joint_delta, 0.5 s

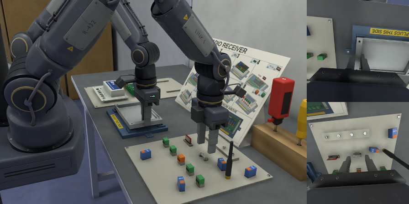R joints 13 36 4 99 -32 46 13, 475 -286 47, 0 0 -100, 0 -100 0, 44. L joints -41 53 -3 101 -20 40 56, 382 -62 35, 0 0 -100, 0 100 0, 15. Torso joints 522. Base. Camera 82 -869 443, 35 86 -37, 93 -37 0

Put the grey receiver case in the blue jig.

L499515494499497488505485 B500500500
